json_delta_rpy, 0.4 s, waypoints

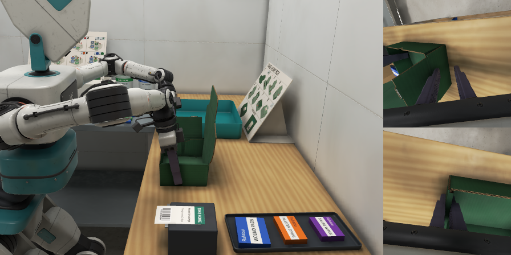R 477 -97 24, 21 -2 -98, 3 100 -2, 9. L 481 165 57, 19 -61 -77, 3 79 -62, 35. Camera 431 -1148 564, 7 94 -33, 100 -7 3

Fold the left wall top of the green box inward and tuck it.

{"right": {"position": {"x": -0.1, "y": -1.6, "z": -4.0}, "rotation": {"roll": -1.3, "pitch": 0.5, "yaw": 0.0}, "grip": 0.00}, "left": {"position": {"x": 4.0, "y": -15.3, "z": 30.0}, "rotation": {"roll": 0.0, "pitch": 0.1, "yaw": 0.0}}}
